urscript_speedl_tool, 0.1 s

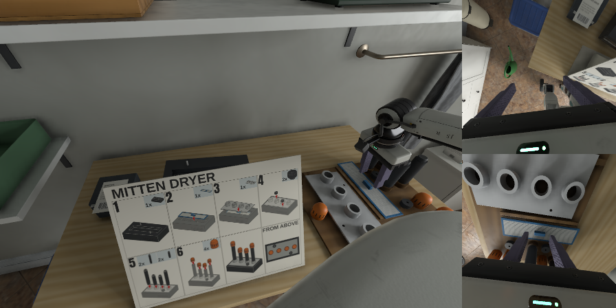R 471 499 440, 26 97 6, -21 0 98, 57. L -385 294 42, 0 100 0, 73 0 69, 128. Base. Head -32 42. Camera 569, 0 67 74, 100 0 0

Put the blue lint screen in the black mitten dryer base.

speedl(in_tool([-0.001, 0.006, 0.041, 0.00, -0.07, 0.00]), a=5) # right
rq_move(142) # right
speedl(in_tool([0.000, 0.000, 0.000, 0.00, 0.00, 0.00]), a=5) # left
rq_move(0) # left
set_base([0.000, 0.000, 0.00])
set_head([0.00, 0.00])
